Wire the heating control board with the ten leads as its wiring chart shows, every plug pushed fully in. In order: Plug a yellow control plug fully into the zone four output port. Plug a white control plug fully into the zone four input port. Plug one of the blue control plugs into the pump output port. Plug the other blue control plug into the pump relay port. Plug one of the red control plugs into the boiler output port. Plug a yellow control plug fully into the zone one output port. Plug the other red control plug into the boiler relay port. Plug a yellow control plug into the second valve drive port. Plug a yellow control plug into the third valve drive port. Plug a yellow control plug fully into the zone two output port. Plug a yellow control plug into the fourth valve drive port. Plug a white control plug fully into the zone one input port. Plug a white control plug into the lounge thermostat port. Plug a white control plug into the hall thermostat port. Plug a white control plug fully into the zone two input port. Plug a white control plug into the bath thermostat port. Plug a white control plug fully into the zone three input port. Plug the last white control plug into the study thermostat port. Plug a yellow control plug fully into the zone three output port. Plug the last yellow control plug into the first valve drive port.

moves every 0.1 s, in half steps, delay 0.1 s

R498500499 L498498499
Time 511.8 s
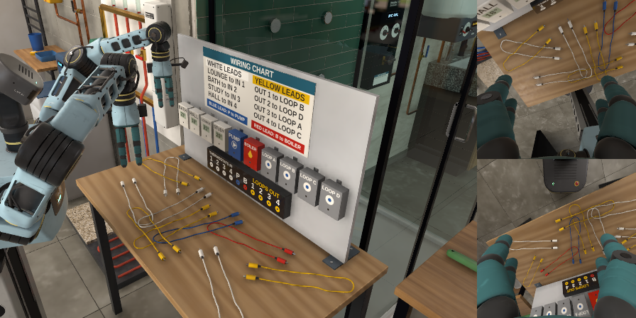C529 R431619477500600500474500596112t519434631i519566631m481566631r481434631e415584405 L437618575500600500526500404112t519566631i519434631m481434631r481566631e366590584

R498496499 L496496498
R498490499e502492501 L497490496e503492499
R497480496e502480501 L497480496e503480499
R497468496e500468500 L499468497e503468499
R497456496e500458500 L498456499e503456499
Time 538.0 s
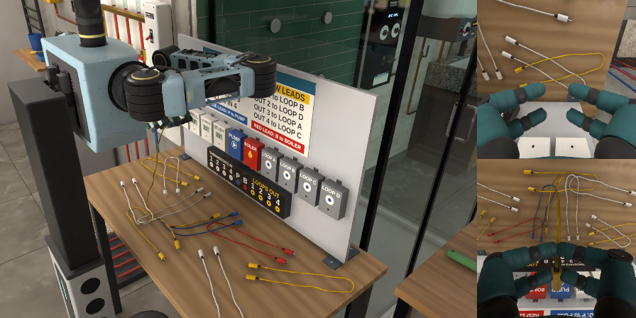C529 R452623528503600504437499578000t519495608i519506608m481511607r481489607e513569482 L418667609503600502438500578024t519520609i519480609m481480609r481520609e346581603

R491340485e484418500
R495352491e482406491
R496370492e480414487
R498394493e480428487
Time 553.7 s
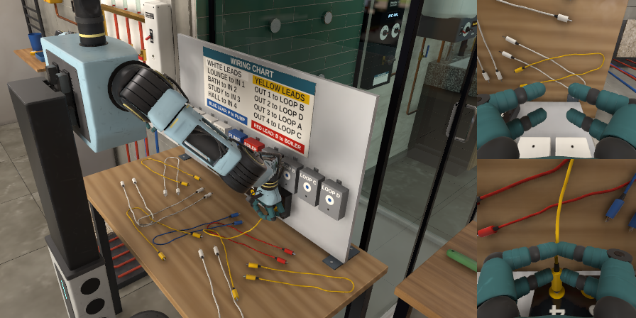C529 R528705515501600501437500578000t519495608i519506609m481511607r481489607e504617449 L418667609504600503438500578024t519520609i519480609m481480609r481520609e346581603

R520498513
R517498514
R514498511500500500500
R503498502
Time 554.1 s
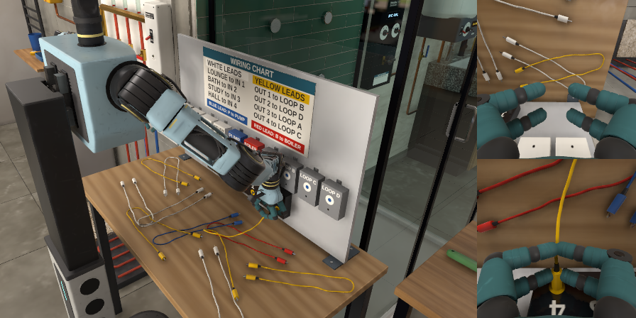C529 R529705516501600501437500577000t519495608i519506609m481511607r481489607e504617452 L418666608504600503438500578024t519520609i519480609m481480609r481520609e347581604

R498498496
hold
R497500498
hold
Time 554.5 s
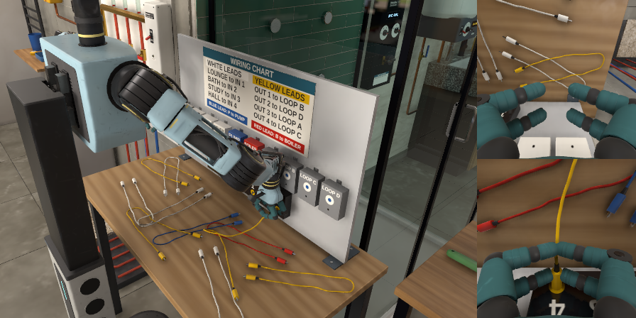C529 R529704516501600501437500578000t519495608i519506609m481511607r481489607e504617451 L418667609503600502438500578024t519520609i519480609m481480609r481520609e347581604

hold
Rt500512490i500482482m500483486r500517485
Rt500506494i500488488m500488491r500512490
Rt500494499i500502496m500499498r500501498
Rt500488501i500513500m500508502r500492502
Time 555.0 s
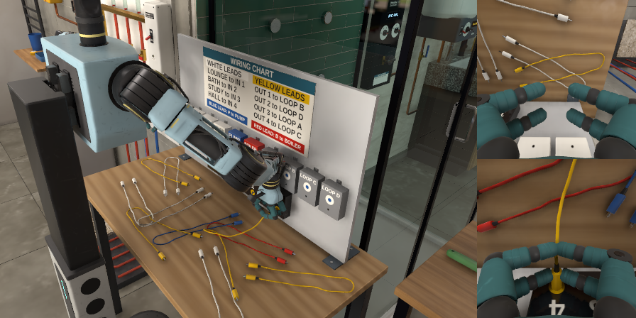C529 R529704516501600501437500578000t519495608i519506609m481511607r481489607e504617451 L418667609503600502438500578024t519520609i519480609m481480609r481520609e346581604

Rt500486502i500515501m500509502r500491502
Rt500489502i500512502m500509502r500491502
Rt500495501m500504501r500496501
Rr500499500
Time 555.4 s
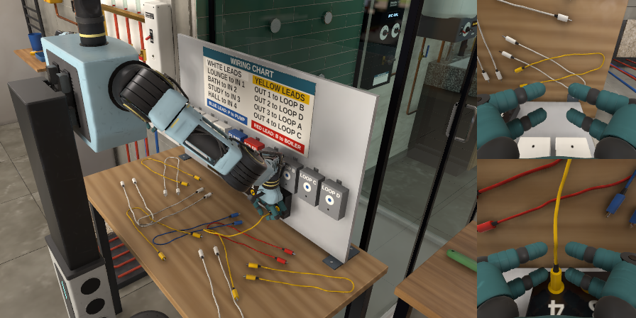C529 R529704516501600501437500578021t519481609i519519609m481519609r481481609e504617451 L418667609503600502438500578024t519520609i519480609m481480609r481520609e346581603

hold
Rm500499500
R500498497 L500500497
R497492495 L506504492
R492484491501500498500 L517508483500498500500
R485466483502500497500 L534520463
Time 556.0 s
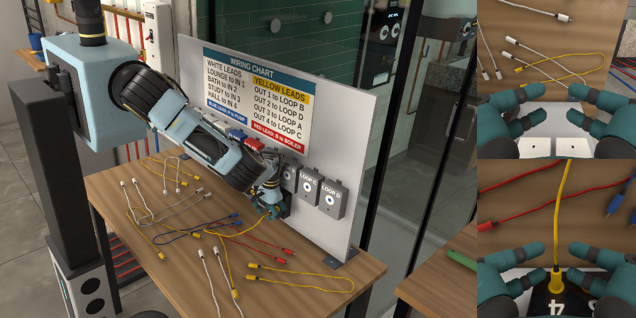C529 R529704516501600501437500578025t519480609i519521609m481520609r481479609e504617450 L419667609503600502438500578024t519520609i519480609m481480609r481520609e346581604

R478448473 L552530447499496502500
R472422452502500497500 L576544428499494502500
R471406428 L590552416499492502500
R476400402 L602558405499492502500
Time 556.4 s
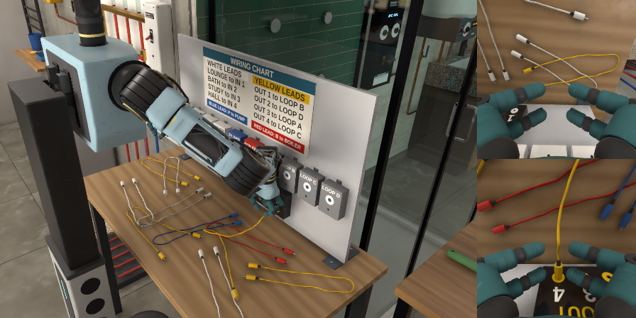C529 R526695512504600502437501578025t519480609i519521609m481520609r481479609e506614443 L428672601502600502436500577024t519520609i519480609m481480609r481520609e353587606

R484404385 L604560402499492502500e622582495
R492410373500502503500 L606562400499492502500
R497418369 L606562400499492502500
R501428378i500499500 L606562400499492502500
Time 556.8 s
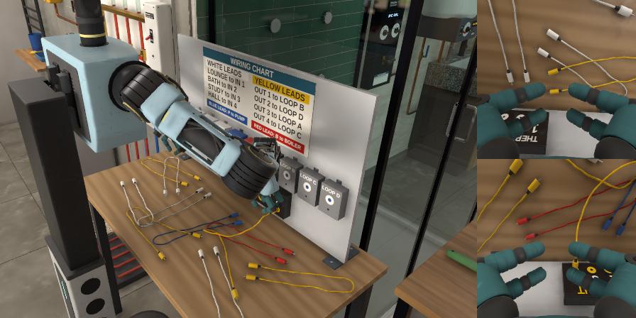C529 R523680494504600503437500578025t519480609i519521609m481520609r481479609e507603423 L444682586500600501432500573024t519520609i519480609m481480609r481520609e372601606

R502438394 L606564400499494502500
R502454420 L601570406499494502500
R501468444 L592580414497494500500
R499482469 L566590437
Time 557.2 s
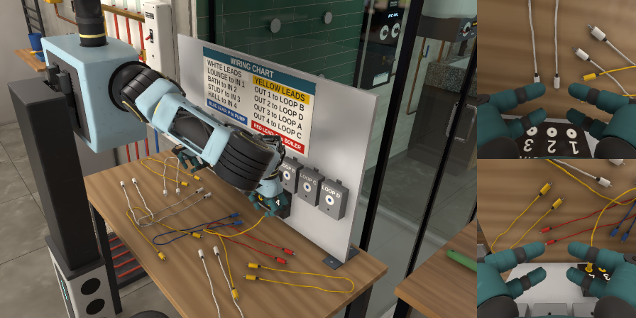C529 R524671478504600503438500578024t519480609i519520609m481520609r481479609e504588409 L461693570498600499429499571024t519520609i519480609m481480609r481520609e392612598

L538594462
L515580484
L501558496
L497534500
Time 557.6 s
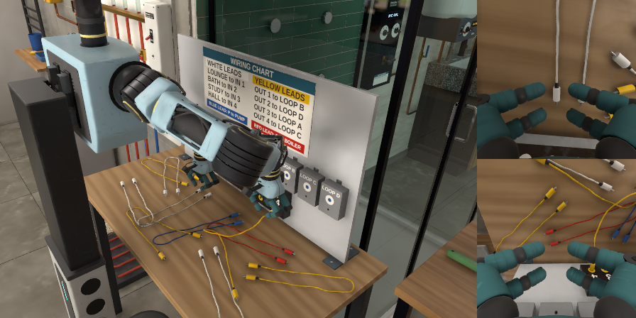C529 R524669475503600503438500578024t519480609i519520609m481520609r481479609e503584406 L468707563498600498428500570024t519520609i519480609m481480609r481520609e403619587

hold
hold
hold
hold
R497498500
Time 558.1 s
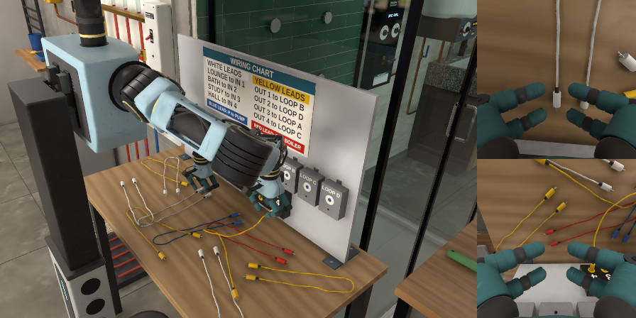C529 R524669475503600503438500578024t519480609i519520609m481520609r481479609e503584406 L468710563499600499428500570024t519520609i519480609m481480609r481520609e404621585

hold
R496496502 L498498503
hold
L498498503
R496498502
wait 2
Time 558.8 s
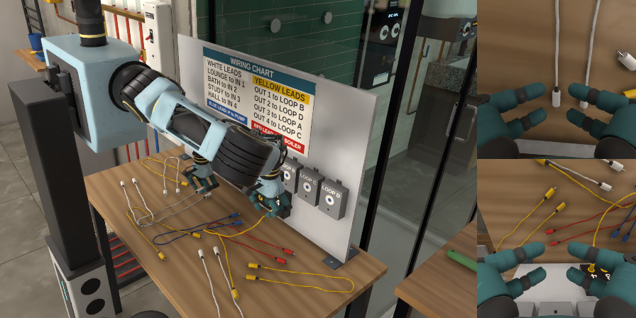C529 R524669475503600503438500578024t519480609i519520609m481520609r481479609e503584406 L468710564499600499428500570024t519520609i519480609m481480609r481520609e403621585

L497508500
L496518499
L496536499
L496548499
L496552499
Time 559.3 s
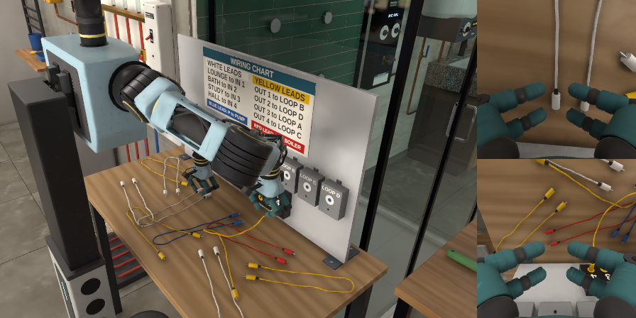C529 R524669475503600503438500578024t519480609i519520609m481520609r481479609e503584406 L468713564499600499428500570024t519520609i519480609m481480609r481520609e404621584

L496548499
L497536500
L497524500
L497514500
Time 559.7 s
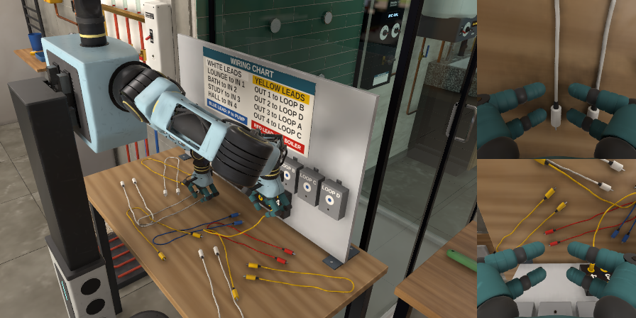C529 R524669475503600503438500578024t519480609i519520609m481520609r481479609e503584406 L468721564498600498428500570024t519520609i519480609m481480609r481520609e406624579

hold
hold
hold
Lt500495500i500505500m500504501r500496501
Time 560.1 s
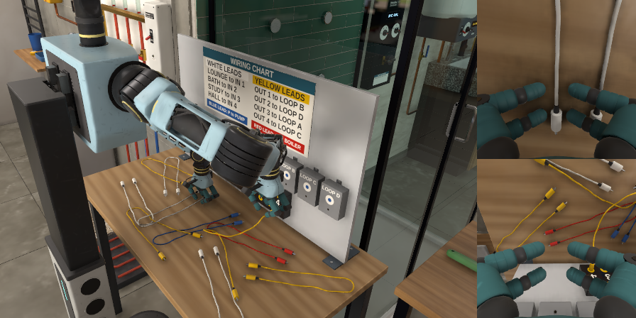C529 R524669475503600503438500578024t519480609i519520609m481520609r481479609e503584406 L468722564499600499428500570024t519520609i519480609m481481608r481520608e406624578

hold
Lt500495500i500505500
Lt500495501i500505501m500504501r500496501
Lt500495501i500505501m500504501r500496501
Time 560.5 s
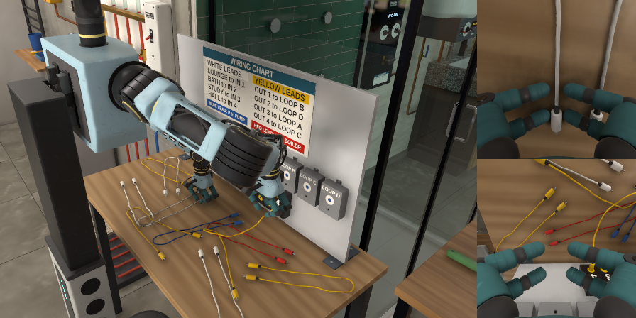C529 R524669475503600503438500578024t519480609i519520609m481520609r481479609e503584406 L468722564499600499428500570013t519515609i519485609m481485608r481516608e406624578

Lt500495500i500505500m500504501r500496501
Lt500495500i500505500m500499501r500501501
Lt500495500i500505500
Lt500495500i500505500
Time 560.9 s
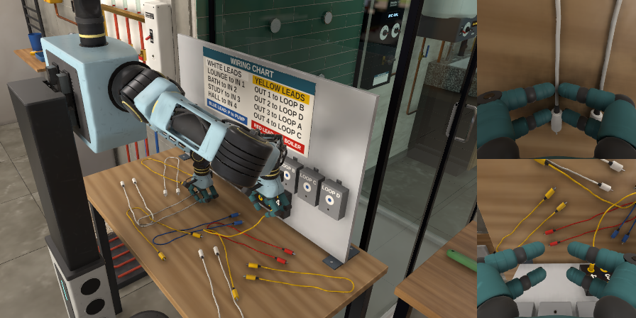C529 R524669475503600503438500578024t519480609i519520609m481520609r481479609e503584406 L468722564499600499428500570001t519508609i519491609m481487608r481514608e406624578

Lt500495500i500505500
Lt500497500i500505500
Lt500495496i500508494m500508496r500492496
Lt500490491i500515487m500516489r500484489
